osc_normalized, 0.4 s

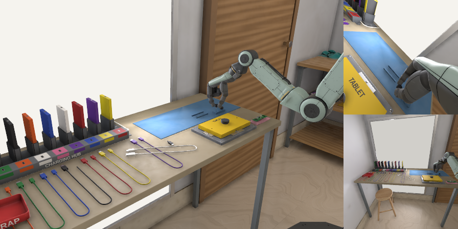R 533 -358 866, 0 1 -100, 85 -53 -1, 3, tips 20 40 148, 22 71 150, 9 54 76, -14 52 68. Base. Camera 767 991 1388, -2 -92 -39, -100 1 1

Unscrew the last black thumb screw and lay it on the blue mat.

[-0.036, -0.167, -0.127, -0.003, -0.005, -0.046, 1.00, 0.000, 0.000, 0.000, 0.000, 0.000, 0.000, 0.000, 0.000, 0.000, 0.000, 0.000, 0.000, 0.000, 0.000, 0.000]
